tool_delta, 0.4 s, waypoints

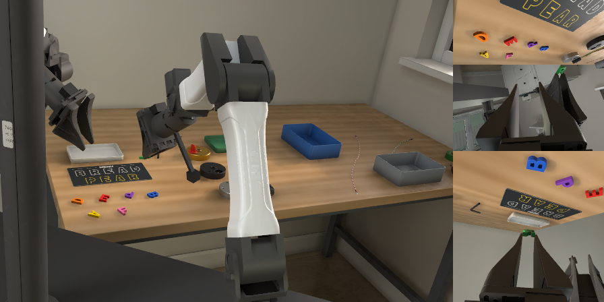R -121 499 1073, -54 61 58, -72 3 -70, 17. L -267 478 1051, 77 60 -21, 39 -19 90, 30. Camera 601, 5 40 92, 99 -13 0

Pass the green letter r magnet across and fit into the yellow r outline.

R492497553519510521499 L511493475501498499500
